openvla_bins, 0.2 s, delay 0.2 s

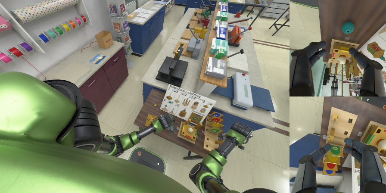R 613 318 753, -2 53 85, -100 -8 2, 33, tips 0 -25 146, 12 24 147, -12 24 147. L 236 252 843, 38 63 68, 32 -78 54, 55, tips 0 37 145, 12 -36 147, -12 -36 146. Base. Camera 984, 0 -55 -83

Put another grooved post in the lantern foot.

129 129 128 127 127 127 66 128 128 128 128 128 128 128 128 128 128 128 128 128 128 128 112 128 128 128 128 128 128 128 128 128 128 128 128
